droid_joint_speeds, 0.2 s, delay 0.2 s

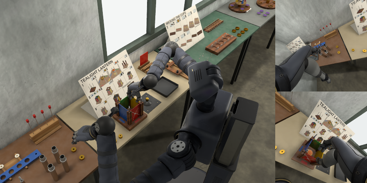R joints 101 32 -89 127 67 -104 108, 452 -89 214, 0 -1 -100, 95 -30 0, 26, tips 15 26 124, 24 67 125, 6 67 125, -10 40 66, -21 39 60. L joints 67 64 -18 119 76 -113 38, 443 345 347, 0 0 -100, -100 0 0, 96, tips 15 12 123, 21 -106 124, 4 -106 125, -13 -107 122, -28 -104 102. Torso joints 607. Base. Camera -26 826 1287, 32 -64 -70, -90 -45 0

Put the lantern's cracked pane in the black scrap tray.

[0.01, -0.01, -0.01, -0.01, 0.00, 0.01, 0.00, 0.73, 0.000, 0.000, 0.000, 0.000, 0.000, 0.000, 0.000, 0.000, 0.000, 0.000, 0.000, 0.000, 0.000, 0.000, 0.000, -0.01, 0.01, 0.00, -0.01, 0.00, 0.01, -0.01, 0.00, 0.000, 0.000, 0.000, 0.000, 0.000, 0.000, 0.000, 0.000, 0.000, 0.000, 0.000, 0.000, 0.000, 0.000, 0.000, 0.000, 0.000, 0.000, 0.00]
